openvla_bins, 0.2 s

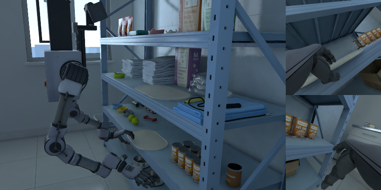R 15 467 1236, 56 82 15, 69 -35 -63, 96, tips 15 -12 123, 26 105 124, 5 106 125, -16 106 122, -40 102 103. L -95 351 1792, 79 61 -2, -60 78 16, 37, tips 15 -22 124, 23 -73 125, 5 -75 125, -13 -75 122, -34 -75 109. Base. Camera 1266, 1 -98 -22

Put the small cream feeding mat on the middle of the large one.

128 128 128 128 128 128 255 128 128 128 128 128 128 128 128 128 128 128 128 128 128 128 139 131 127 140 132 122 106 128 129 128 128 128 128 128 129 128 128 128 128 128 128 128 128 128 128
